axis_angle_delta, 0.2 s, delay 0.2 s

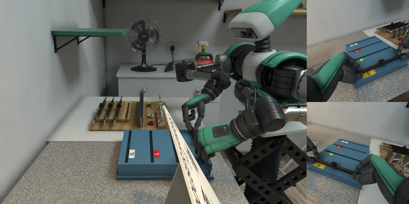R 376 235 64, 7 49 -87, 100 -1 8, 0, tips 19 38 125, 21 57 126, 7 45 63, -10 43 56, -22 42 51. L 379 420 67, 6 -45 -89, -100 3 -8, 0, tips 17 -37 124, 19 -55 125, 6 -45 63, -10 -43 56, -22 -41 51. Base. Camera 552 1062 421, -4 -95 -30, -100 4 2

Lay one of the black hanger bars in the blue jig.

right position: 0.0 0.0 0.2; rotation: 0.17 0.56 0.81 0.1; gripper: 0.2; thumb: 0.0 -0.3 0.0; index: 0.3 0.3 0.0; middle: 0.0 0.0 0.1; ring: 0.0 0.0 0.0; little: 0.1 0.0 0.0
left position: 0.0 -0.2 0.3; rotation: -0.65 0.55 -0.52 0.1; gripper: 0.2; thumb: 0.2 0.2 0.0; index: 0.5 -0.3 0.0; middle: 0.0 0.0 0.1; ring: 0.0 0.0 0.1; little: 0.1 0.1 0.0
base: 0.0 0.0 0.0
